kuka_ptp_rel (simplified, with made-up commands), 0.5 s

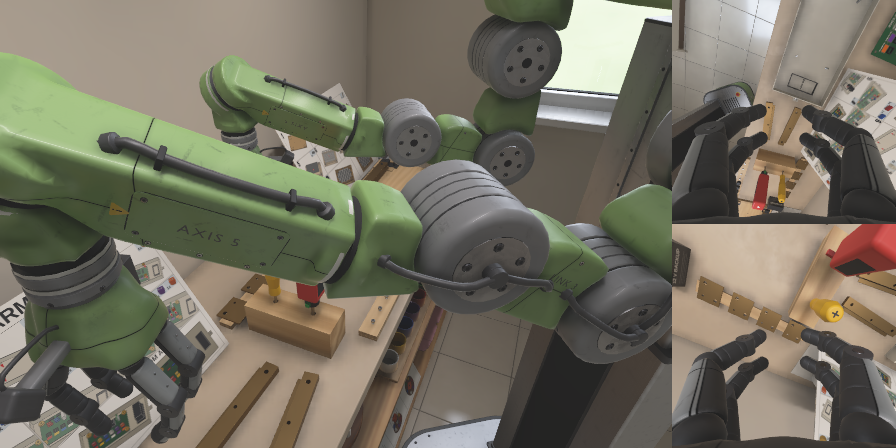R joints 6 -2 96 21 63 -152 -25, 532 -249 231, 0 0 -100, 14 99 -1, 38, tips 18 -27 146, 18 27 146, -18 27 146, -18 -27 146. L joints 1 40 69 8 107 162 -91, 626 203 334, 0 0 -100, 95 -30 0, 39, tips 18 27 147, 18 -27 147, -18 -27 147, -18 27 147. Torso joints 787. Base. Camera 483 453 676, -13 -82 -56, -98 18 -3

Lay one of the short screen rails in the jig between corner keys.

R: PTP_REL {A1 -13.76, A2 8.78, A3 -4.98, A4 -4.22, A5 0.52, A6 -0.21, A7 -5.52}
R: GRIP(37.7)
L: GRIP(39.0)
